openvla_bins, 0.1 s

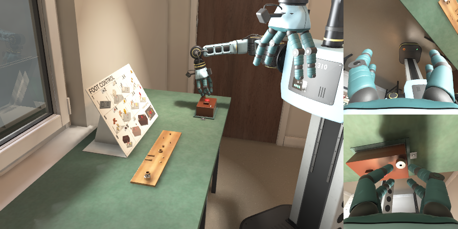R 188 -120 1628, 27 93 26, 40 -35 85, 29, tips 18 -23 131, 19 23 131, -19 22 131, -19 -23 131. L 256 -113 697, -2 92 39, -44 -36 82, 112, tips 19 66 131, 19 -66 131, -19 -66 131, -19 66 131. Base. Camera 617, 2 -92 -39

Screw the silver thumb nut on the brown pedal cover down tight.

128 127 130 129 89 112 66 128 128 128 128 128 128 128 128 128 128 128 128 128 128 128 128 128 128 255 128 128 128 128 128 128 128 128 128 128 128 128 128 128 128
